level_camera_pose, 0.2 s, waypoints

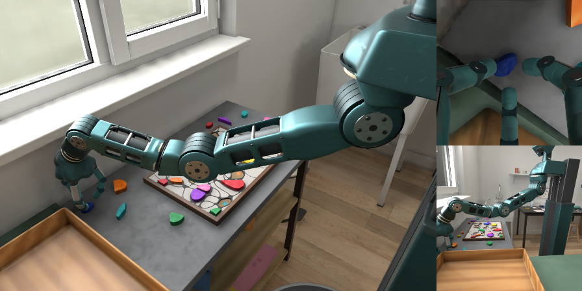R -363 624 631, 0 100 0, 92 0 -39, 33, tips 0 -25 153, 21 12 153, -21 12 153. Base. Camera 1447, 0 58 81, 100 1 0
R409656408500600500592500461033t500500500i500500500m500500500 B500500500

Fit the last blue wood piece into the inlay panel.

R409658408500600500592500461033t500501500
